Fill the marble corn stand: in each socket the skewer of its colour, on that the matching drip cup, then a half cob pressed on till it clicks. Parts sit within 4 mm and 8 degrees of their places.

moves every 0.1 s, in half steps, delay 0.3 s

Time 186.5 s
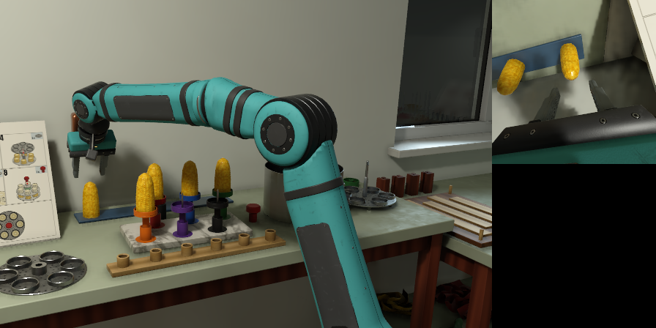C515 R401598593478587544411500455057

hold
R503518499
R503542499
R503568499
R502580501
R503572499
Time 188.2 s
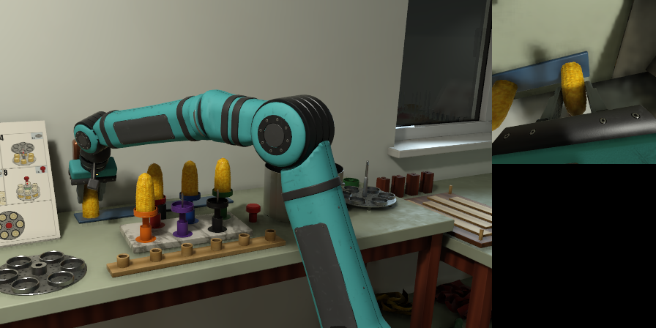C515 R401616593477587545411500455041

R525366486
R537360481
R550366472
R563374465
R578388457
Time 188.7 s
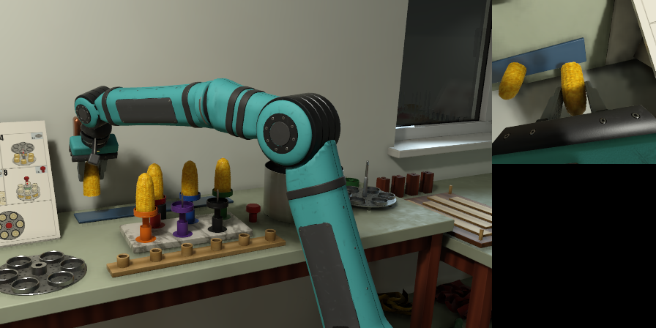C515 R403597592477587544411500454041

R594404449
R606424442
R616440436
R622460432
R625474432
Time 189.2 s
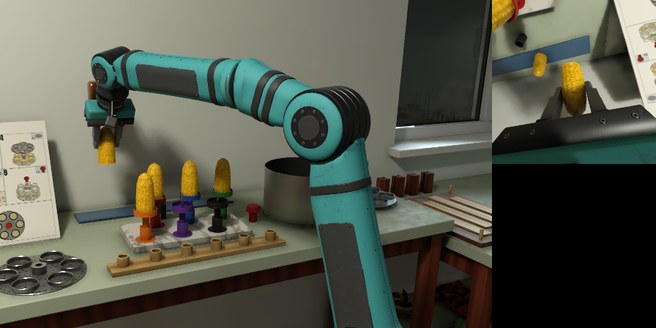C515 R417575584477587545411500454041

R626486430
R626494430
R626506430
R623518431
R612542436
